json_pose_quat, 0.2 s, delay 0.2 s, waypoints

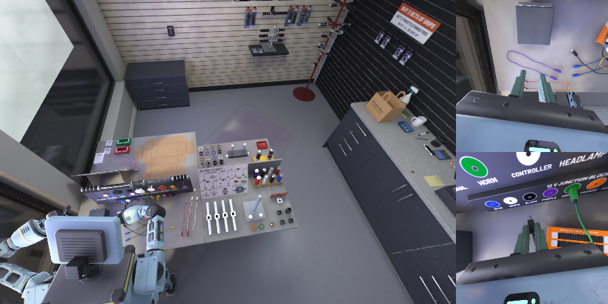R 540 48 76, 60 5 -80, 7 -100 -1, 12. L 411 317 245, 8 -2 -100, -19 -98 0, 26. Base. Camera -70 -601 1642, 56 -11 -82, -15 -99 3
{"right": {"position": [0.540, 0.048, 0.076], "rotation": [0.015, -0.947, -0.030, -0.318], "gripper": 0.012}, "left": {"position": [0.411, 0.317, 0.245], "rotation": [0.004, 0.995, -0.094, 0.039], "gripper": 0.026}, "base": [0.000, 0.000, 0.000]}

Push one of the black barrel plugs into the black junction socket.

{"right": {"position": [0.576, 0.047, 0.060], "rotation": [0.004, -0.947, -0.001, -0.323], "gripper": 0.000}, "left": {"position": [0.411, 0.317, 0.247], "rotation": [0.006, 0.995, -0.092, 0.037]}, "base": [0.000, 0.000, 0.001]}
